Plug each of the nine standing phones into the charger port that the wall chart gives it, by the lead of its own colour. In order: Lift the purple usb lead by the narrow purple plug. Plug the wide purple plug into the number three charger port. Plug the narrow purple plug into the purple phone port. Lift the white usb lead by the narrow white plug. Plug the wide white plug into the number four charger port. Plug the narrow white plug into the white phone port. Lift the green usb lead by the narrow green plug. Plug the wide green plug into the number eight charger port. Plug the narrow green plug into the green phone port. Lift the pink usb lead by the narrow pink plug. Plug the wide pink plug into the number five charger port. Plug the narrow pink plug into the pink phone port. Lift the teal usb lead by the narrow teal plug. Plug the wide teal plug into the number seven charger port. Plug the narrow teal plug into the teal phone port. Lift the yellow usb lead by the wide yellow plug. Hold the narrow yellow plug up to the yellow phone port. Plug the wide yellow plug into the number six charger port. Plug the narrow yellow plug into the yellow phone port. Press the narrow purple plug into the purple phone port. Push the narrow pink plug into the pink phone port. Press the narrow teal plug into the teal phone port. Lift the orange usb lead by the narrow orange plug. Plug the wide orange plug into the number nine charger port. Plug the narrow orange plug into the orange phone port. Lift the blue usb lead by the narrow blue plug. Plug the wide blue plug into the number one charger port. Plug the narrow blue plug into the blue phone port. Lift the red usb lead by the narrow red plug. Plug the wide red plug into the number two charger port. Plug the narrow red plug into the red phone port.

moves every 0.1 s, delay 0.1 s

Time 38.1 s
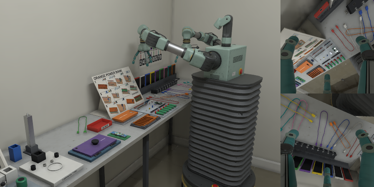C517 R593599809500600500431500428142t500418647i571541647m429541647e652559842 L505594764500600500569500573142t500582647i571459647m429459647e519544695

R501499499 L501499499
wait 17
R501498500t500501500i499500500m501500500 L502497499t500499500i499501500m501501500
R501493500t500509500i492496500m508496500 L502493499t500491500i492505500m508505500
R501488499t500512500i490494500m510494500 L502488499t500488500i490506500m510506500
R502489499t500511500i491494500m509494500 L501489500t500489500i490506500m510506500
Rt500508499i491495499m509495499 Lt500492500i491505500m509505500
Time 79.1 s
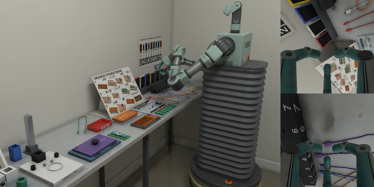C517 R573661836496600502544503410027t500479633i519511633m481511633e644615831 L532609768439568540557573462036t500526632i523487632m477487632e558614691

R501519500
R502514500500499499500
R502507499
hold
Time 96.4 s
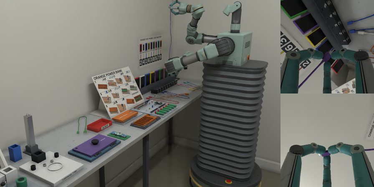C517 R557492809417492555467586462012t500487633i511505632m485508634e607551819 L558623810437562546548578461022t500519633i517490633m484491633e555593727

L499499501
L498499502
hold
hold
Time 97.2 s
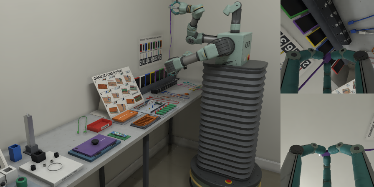C517 R557492809417492555467586462012t500487633i511505632m485508634e607551819 L558623811437562546548578461017t500516633i515492634m486492633e555592727

Lt500496500i500500499m500500499
Lt500496500
Lt500496500m500499499
Lt500495500
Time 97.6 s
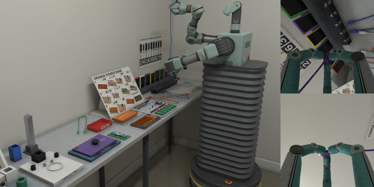C517 R557492809417492555467586462012t500487633i511505632m485508634e607551819 L557623811437562546548578461015t500511633i516491633m485492633e555592727

Lt500495500
Lt500495500
Lt500495495i490505493m509505494
Lt500490490i482510486m517510487
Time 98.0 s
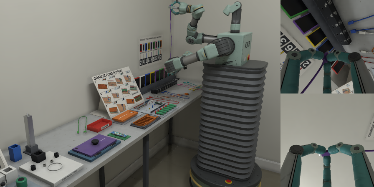C517 R557492809417492555467586462012t500487633i511505632m485508634e607551819 L557623811437562546548578461010t500506633i515492632m486492632e555592727

Lt500486485i477513479m523513479
Lt500486487i477512480m522512480
Lt500486488m522512481
Lt500487489
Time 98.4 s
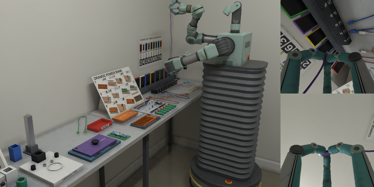C517 R557492809417492555467586462012t500487633i511505632m485508634e607551819 L557623811437562546548578461009t500506631i514492632m486492632e555592727

hold
Lm522512480
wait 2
Re508490513
Re515481524
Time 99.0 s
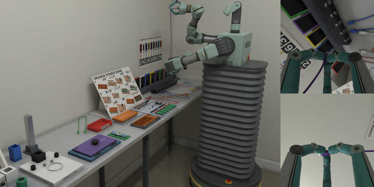C517 R557493809417492555467586462012t500487633i511505632m485508634e608551820 L557623811437562546548578461009t500506631i514492632m486492632e555592727

Re521473531
Re525469533
Rt500508494i489496493m515492490e527465530
Rm514493491e527464526
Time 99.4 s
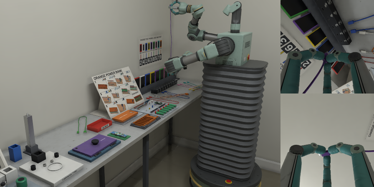C517 R557492809417492555466586462012t500487633i511505632m485508634e615540830 L558623811437562546548578461009t500506631i514492632m486492632e555592727

Rt500509494i488495492m516491489 Lt500487490m523512479
Rt500510493i487494491m518491488
Rm517491489
Rt500507495i491496494m514493491
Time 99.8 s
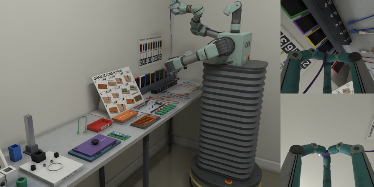C517 R557492809417492555467586462012t500487633i511505632m485508634e619534833 L558623811437562546548578461009t500506631i514492632m486492632e555592727

Ri490496494
hold
hold
R506503510494503500500 L491494490497507501500
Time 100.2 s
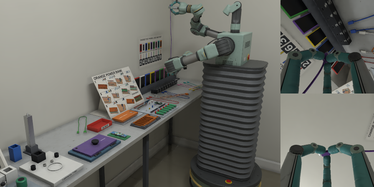C517 R557492809417492555467586462012t500487633i511504632m485508634e619534833 L558623811437562546548578461009t500506631i514492632m486492632e555592727

R510508524487506502500 L479488480493515502500
R514518542477511504500e510513516 L463478466489526504500
R517526553470515507500e527498529 L454470458487534507500e459449421
R519533557467518510500e546478539 L451460455487538511500e465445411
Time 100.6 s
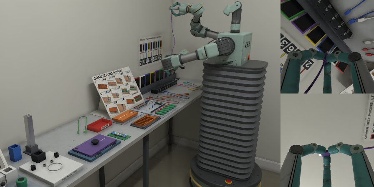C517 R561499822423503564458574447012t500487633i511504632m485508634e623537838 L547618802447565554532574442009t500506631i514492632m486493632e544581710

R520538555467519512500t500509494i488495492m516492489e556466539 L454453457488539515500t500488491i476512479e477446414
R520545550466520514500t500510493i487494491m517491488e555464531 L460447462489538519500
R517552544466520516500i487494490m518491487e548469522 L464442467490536523500
R514560539467520518500e537478514 L468436472493533528500
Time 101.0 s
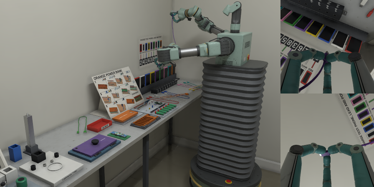C517 R567514840438519576435541437010t500488633i510503632m486507634e642524850 L532600789461564566486567427009t500506631i514493632m486493632e537563682

R511567535469521518500t500510493i487495490e524495512 L471431475495530532500
R509571529471520518500e511512511 L475426479497527536500
R507573524473520519500e502524511 L479424482498523538500
R506573517475519521500e497531510 L486424487498520540500
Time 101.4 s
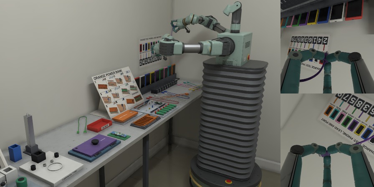C517 R570539851451534580415503447009t500489633i511503632m486508633e649525854 L522575781461551577439548437009t500506631i514493632m486493632e539551666

R504573511477518523500 L493425492498516542500
R502571501479515525500 L501427498497512543500
R500570494480514526500 L506428503496508544500
R498568487480512526500 L511430509495504544500i476511478m524511478
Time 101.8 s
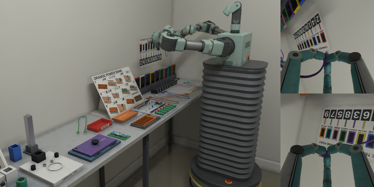C517 R571565853456541580411465469008t500489632i510502631m487508633e647536856 L520549780453531583415507449009t500506631i514493632m486493632e541543662

R496566482480511526500e485547500 L515432513495500545500
R494563478479510526500 L518436516494497544500
R494559476479509526500 L520439518493495544500
R494554473478509526500 L522444520491492543500
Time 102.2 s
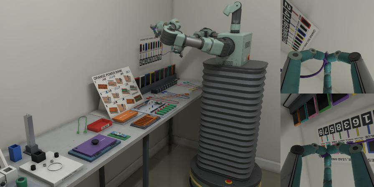C517 R568588847452546575425434492008t500489632i510502631m488509633e642552856 L525526785441508580424459449009t500506631i514493632m486493632e541533671

R493549471478509527500 L523449521490490543500e504468543
R492544467478508528500e492554490 L526454523489488542500
R491540464478507529500 L529458525487486540500
R490537459478505530500 L533462529486483538500
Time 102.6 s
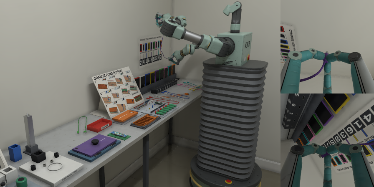C517 R565605836444547568451415519008t500489632i510502631m488509633e638570852 L533509793433486572463422450009t500506631i514493632m486493632e543521686

R488534455477504531500 L536465532485480537500
R487531451476502532500e501566475 L540469536484478536500
R487527449476501531500e506572470 L542473537484476534500
R489521454480500527500e509564471 L538479533486478528500
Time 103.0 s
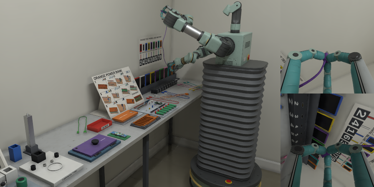C517 R559617819429541558486412546008t500489632i510502631m488509633e638592844 L545497804426467559512408463009t500506631i514493632m486493632e553510710

R491513463485499522500t500507495i489497494m513491492e508545476 L531484525489482521500t500488492
R494506477491499514500t500503498i496499498m505497497e505524486 L519490514493489512500
R497502488t500499500i501500500m499500500e503509495
R499499495499499502500t500498500i502502500m498501500e501501500
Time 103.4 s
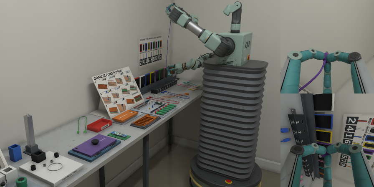C517 R556620810422534552503418558009t500489633i510501631m487509633e640605837 L553493811425458550535409477009t500506632i514492632m486493632e560506723

Rt500496500i503502500m497501500
Rt500496500i504503500m497502500
Rt500488500i510508500m490505499 L502499499
Rt500489500i510509501m492504499
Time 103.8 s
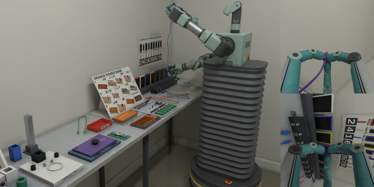C517 R556621809421534552503419558019t500483633i515505631m483511633e640605837 L553493811425458550535409477009t500506632i514492632m486493632e560506723

Rm494502500
Ri504505501m498500500
hold
hold
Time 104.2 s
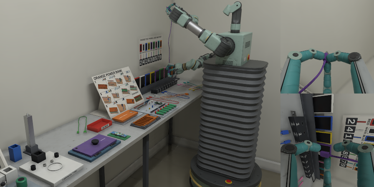C517 R556620809421534552503419558036t500474633i522512632m477513633e640605837 L553493811425458551535409477009t500506632i514492632m486493632e560506723

hold
Lt500489492i475511477m524511477
hold
hold
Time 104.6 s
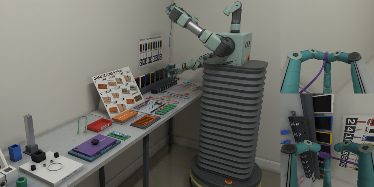C517 R556620809421534552503418558036t500474633i523513632m477513633e640605837 L553493811425458551535409477009t500506632i514492632m486493632e560506723

hold
hold
R500499499
hold
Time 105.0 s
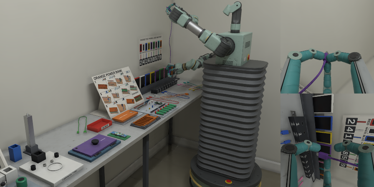C517 R556621809421534552503418558036t500474633i523513632m477513633e640605837 L553493811425458551535409477009t500506632i514492632m486493632e560506723

hold
R500498499
hold
L502498498
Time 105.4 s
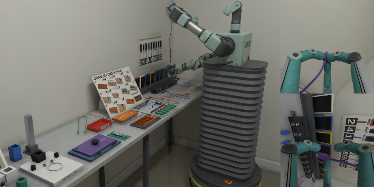C517 R556621809421534552503418558036t500474633i523513632m477513633e640605837 L553493811425458551535409477009t500506632i514492632m486493632e560506723

hold
Lt500490493i475511476m525510476
L501499498
hold
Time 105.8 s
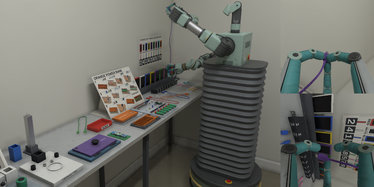C517 R556620809421534552503418558036t500474633i523513632m477513633e640605837 L553493811425458551535409477009t500506632i514492632m486492632e560506723

R503499498
R508498495
R515495490501499498500e508516492
R522490485502498494500e511527485
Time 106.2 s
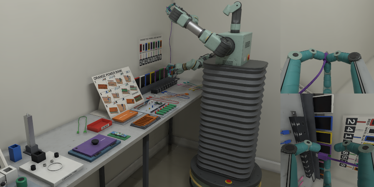C517 R558620808421534551502418558036t500474633i523513632m477513633e641607836 L553493811425458551535409477009t500506632i514492632m486492632e560506723

R524485484504496487500e508528480
R522481486507492478500
R516479490509489473500
R511481492508488473500
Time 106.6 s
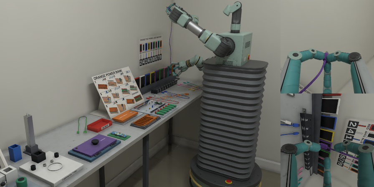C517 R565615803426548548479417552036t500474633i523513632m477513633e642615829 L554493811425458551535409477009t500506632i514492632m486492632e560506723

R507482493507488475500
R503482492506489481500e488532436
R502486494504491486500e494543409
R504493498503494489500e498538405
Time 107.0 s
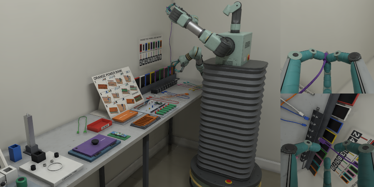C517 R567610801434563541452422541036t500474633i523513632m477513633e638625809 L553493811425458550535409477009t500506632i514492632m486492632e560506723

R506496500503496490500e496520423
R505497500e495506455
Re496501481 Lt500491494
R502499501501500499500
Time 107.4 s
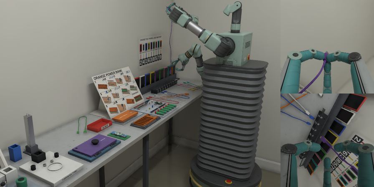C517 R568609801438568540444426537036t500474633i523513632m477513633e637630787 L553493810425458550535409477009t500506632i514492632m486493632e560506723

hold
R501498500500500500500
R501498499
hold
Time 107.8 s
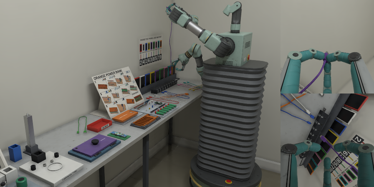C517 R568609801438568540443426537036t500474633i523513632m477513633e636631787 L553493811425458551535409477009t500506632i514493632m486493632e560506723

hold
hold
hold
hold
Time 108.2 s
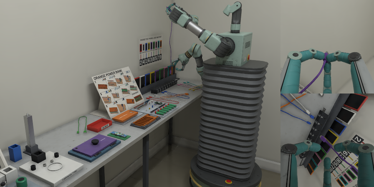C517 R568609801438568540443426537036t500474633i523513632m477513633e636631787 L553493811425458551535409477009t500506632i514493632m486493632e560506723

hold
R498506502499502499500
R494514505498503499500e506500517
R491521508497504498500e507500524
R490522509496504498500
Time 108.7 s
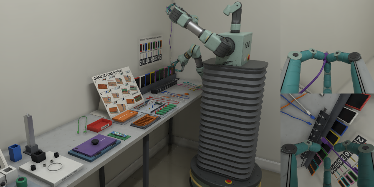C517 R566614802440569541444428540036t500474633i523513632m477513633e638631790 L553493811425458550535409477009t500506632i514493632m486493632e560506723

R490522509496504498500
R490520507497503499500 Lt500491495i474511475m526510475
R494513504498502499500
R498506502499501500500
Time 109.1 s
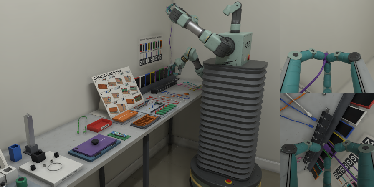C517 R563621805444572540444431545036t500474633i523513632m477513633e640631797 L553493811425458551535409477009t500506632i514492632m486493632e560506723

hold
hold
hold
hold
hold
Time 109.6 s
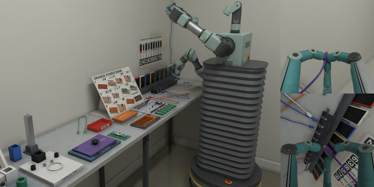C517 R563622806444572540444431546036t500474633i523513632m477513633e640631798 L553493811425458551535409477009t500506632i514492632m486493632e560506723

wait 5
R499498498504504501500t500502500i498499500m502499500
R498497497507506503500t500504499i497499499m503498499
R498497496506506503500t500505500i497499500m503498500
Rt500505500i496498500m504498500 Lt500492495i474511474m526510474
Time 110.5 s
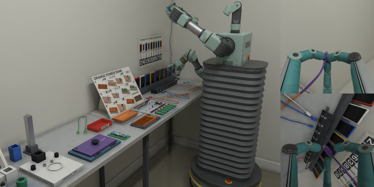C517 R562621805444569546447428545032t500477632i521512632m479512632e640630797 L553493811425458551535409477009t500506632i514492632m486493632e560506723

Rm504498501
Rt500503500i496497500m504498500
Rt500503500i496497500m504498500
Rt500501499i497498499m503498498
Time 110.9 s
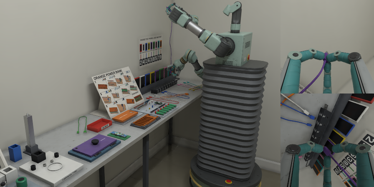C517 R562621805445568548449427545023t500481633i517510632m483510633e639630797 L553493811425458551535409477009t500506632i514493632m486493632e560506723

Rt500505497i492495496m508495495
Rt500500499i498499499m502499499
Rt500504498i495497497m505497497
Rt500506497i492496495m508496495
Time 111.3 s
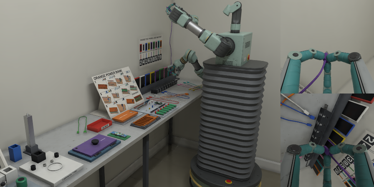C517 R562621805445568548449427545014t500484631i513507631m487507630e639630797 L553493811425458551535409477009t500506632i514493632m486493632e560506723

Rt500506497
Rt500497503i503503503m497503503
Rt500495504m496504504
Rt500494505i504504504 Lt500493496
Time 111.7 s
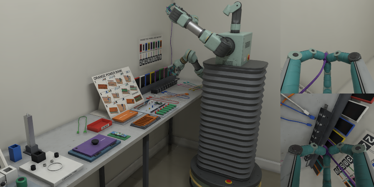C517 R562621805445568548449427545012t500486631i513506631m487506631e639630797 L553493811425458551535409477009t500506632i514493632m486493632e560506723

Rt500498501
Ri500501500m500500499
Rt500501499i499500499m501499499
Ri499499499
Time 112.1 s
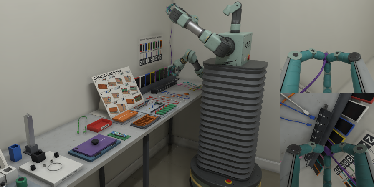C517 R562621805445568548449427545019t500483633i515509634m485509633e639630797 L553493811425458551535409477009t500506632i514493632m486493632e560506723

hold
hold
hold
hold
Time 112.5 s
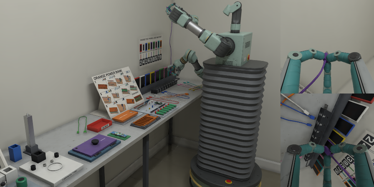C517 R562621805445568548449427545017t500483633i515508633m486508633e639630797 L553493811425458551535409477009t500506632i514493632m486493632e560506723

R500499501
hold
R499499501
hold
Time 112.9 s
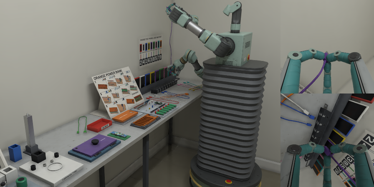C517 R561621805445568548449427545017t500483633i515508633m486508633e639630798 L553493811425458551535409477009t500506632i514493632m486493632e560506723

hold
R501498500
Rt500505500i495497500m504498500
hold
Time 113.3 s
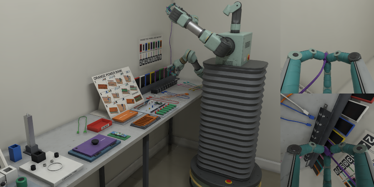C517 R561621806445568548449427545016t500484633i514508633m486508633e639630798 L553493811425458551535409477009t500506632i514493632m486493632e560506723

Rm504498500
Rt500505500i500501499m500500499
Rt500502498i494498496m505497496
Rt500508493i485492488m514492489
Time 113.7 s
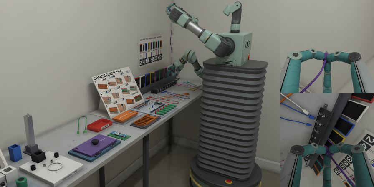C517 R561621806445568548449427545010t500489633i513507633m487507633e639630798 L553493811425458551535409477009t500506632i514493632m486493632e560506723

Rt500513488i477487480m522488481
Rt500515488i476488478m524488479 Lt500493497i474510473m527510473
hold
hold
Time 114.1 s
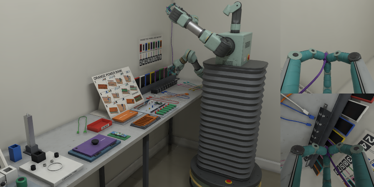C517 R561621806445568548449427545007t500490631i511505632m488505632e639630798 L553493811425458551535409477009t500506632i514493632m486493632e560506723

Rm524489479
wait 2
Re498496510
Re497491521
Re496486532
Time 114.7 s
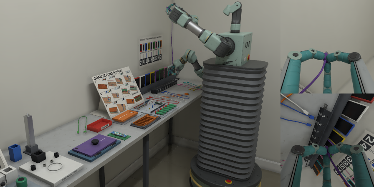C517 R561621805445568548449427545007t500491631i511505632m488505632e639629800 L553493811425458551535409477009t500506632i514492632m486493632e560506723

Re495482536
Re494479538
Re493476538
Re493476534
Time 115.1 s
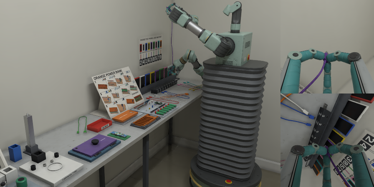C517 R561621806444568548449426545007t500491631i511505632m488506632e637623812 L553493811425458551535409477009t500506632i514492632m486493632e560506723

hold
hold
Ri476489478m524490478
hold
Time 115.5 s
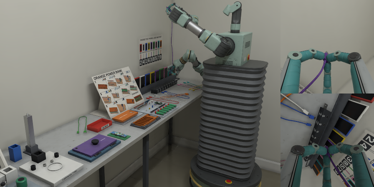C517 R561621806445568548449427545007t500491631i511505632m488506632e636619817 L553493811425458551535409477009t500506632i514492632m486493632e560506723

hold
L495506490503502494500t500494497
R502498500 L489515480506505487500
R503496505500500499500 L483530472512508476500e474527479
R505492512500499499500e503493514 L481542471517510468500e470537479
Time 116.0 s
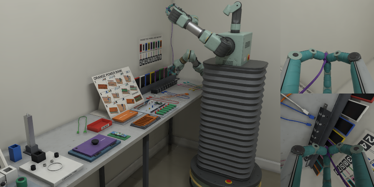C517 R561621806445568548449427545007t500491631i511505632m488506632e637620817 L551497807423463552526408472009t500506632i514493632m486493632e555511719

R509485527499498498500e508488526 L484553476520509463500e471546487
R513477543498497497500e513482539 L488557483521508462500e475550493
R517472557497496496500e518475548 L492560490522505461500e480552500
R518469563496495495500t500514489m525491478e523462560 L494560493523503461500e484552502
